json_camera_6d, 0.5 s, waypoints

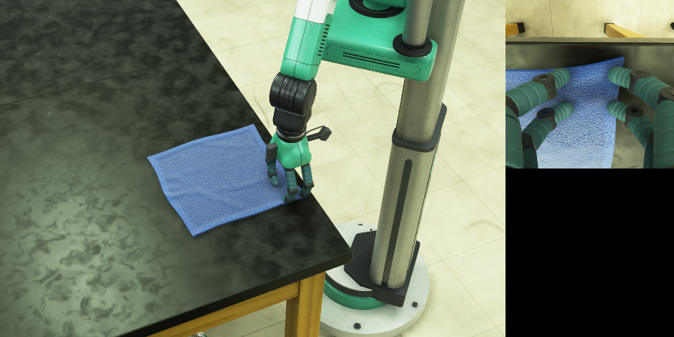R 77 39 1560, 0 73 69, 43 62 -65, 34, tips 18 -26 146, 18 25 146, -18 25 146, -18 -25 146. Camera 2038, 0 -72 -69
{"arm": {"position": [0.077, 0.039, 1.560], "rotation": [0.901, -0.298, 0.316, 0.435, 0.620, -0.653], "gripper": 0.034, "thumb": [0.018, -0.026, 0.146], "index": [0.018, 0.025, 0.146], "middle": [-0.018, 0.025, 0.146], "ring": [-0.018, -0.025, 0.146]}}

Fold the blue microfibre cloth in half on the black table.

{"arm": {"position": [0.076, 0.039, 1.561], "rotation": [0.905, -0.293, 0.308, 0.425, 0.624, -0.656], "gripper": 0.035, "thumb": [0.018, -0.026, 0.146], "index": [0.018, 0.025, 0.147], "middle": [-0.018, 0.025, 0.147], "ring": [-0.018, -0.025, 0.147]}}
